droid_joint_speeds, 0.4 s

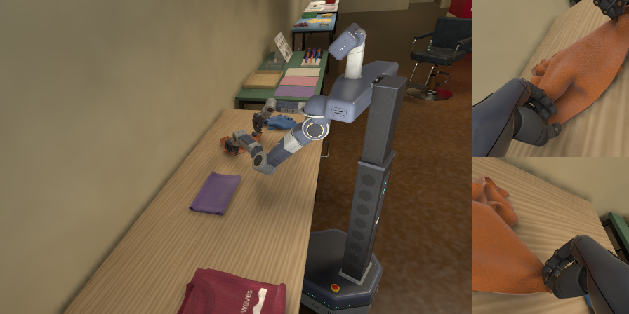R joints 21 51 -56 63 16 -68 44, 661 -169 880, -1 1 -100, 97 -24 -1, 0, tips 16 45 122, 21 54 125, 4 55 125, -12 50 122, -27 52 109. L joints 20 48 -61 57 42 -38 -2, 668 67 849, 17 -10 -98, -86 47 -20, 13, tips 15 -33 124, 21 -61 125, 4 -61 125, -12 -62 122, -27 -64 109. Torso joints 620. Base. Camera -381 1224 1801, 57 -63 -54, -77 -63 -9

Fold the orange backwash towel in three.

[0.00, 0.00, 0.00, 0.00, 0.00, 0.00, 0.00, 1.00, 0.000, 0.000, 0.000, 0.000, 0.000, 0.000, 0.000, 0.000, 0.000, 0.000, 0.000, 0.000, 0.000, 0.000, 0.000, -0.11, 0.04, 0.03, -0.19, 0.07, 0.12, -0.07, 0.86, 0.000, 0.000, 0.000, 0.000, 0.000, 0.000, 0.000, 0.000, 0.000, 0.000, 0.000, 0.000, 0.000, 0.000, 0.000, 0.001, 0.000, 0.000, 0.000]
